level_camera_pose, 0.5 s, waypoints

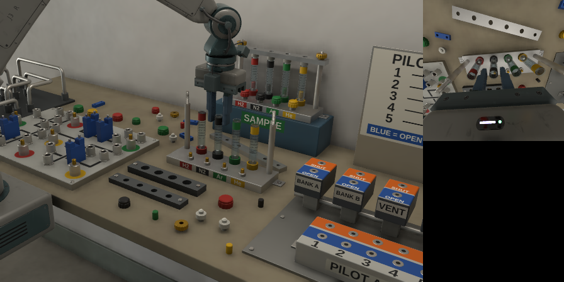R 28 395 1036, 0 100 1, 84 0 -55, 29. Base. Camera 1369, 1 40 92, 100 -3 0
R507599509500600501584500445029 B500500500

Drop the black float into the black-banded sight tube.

R511589500500600500584500445029
